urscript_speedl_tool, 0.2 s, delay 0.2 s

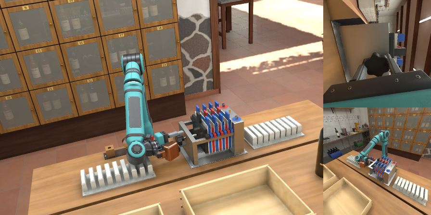R -4 831 1260, 92 2 40, -4 -99 16, 50. Base. Camera 1829, -5 46 88, 99 12 0

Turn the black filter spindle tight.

speedl(in_tool([-0.002, -0.001, -0.009, 0.05, 0.00, -0.31]), a=5)
rq_move(103)
set_base([0.000, 0.000, 0.00])
